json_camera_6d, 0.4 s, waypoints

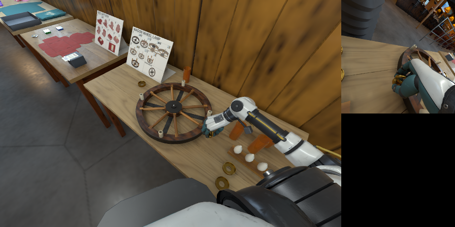R 207 111 718, 0 62 78, -99 9 -7, 17, tips 15 30 124, 21 62 126, 4 63 125, -12 57 122, -28 60 109. Base. Camera 1503, 0 -62 -78
{"arm": {"position": [0.207, 0.111, 0.718], "rotation": [0.116, 0.776, -0.620, -0.993, 0.090, -0.073], "gripper": 0.017, "thumb": [0.015, 0.030, 0.124], "index": [0.021, 0.062, 0.126], "middle": [0.004, 0.063, 0.125], "ring": [-0.012, 0.057, 0.122], "little": [-0.028, 0.060, 0.109]}, "base": [0.000, 0.000, 0.000]}

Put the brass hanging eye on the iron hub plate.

{"arm": {"position": [0.223, 0.055, 0.724], "rotation": [-0.188, 0.770, -0.609, -0.982, -0.150, 0.114], "gripper": 0.002, "thumb": [0.016, 0.046, 0.119], "index": [0.021, 0.051, 0.122], "middle": [0.005, 0.057, 0.123], "ring": [-0.012, 0.056, 0.122], "little": [-0.028, 0.058, 0.109]}, "base": [0.000, 0.000, 0.000]}
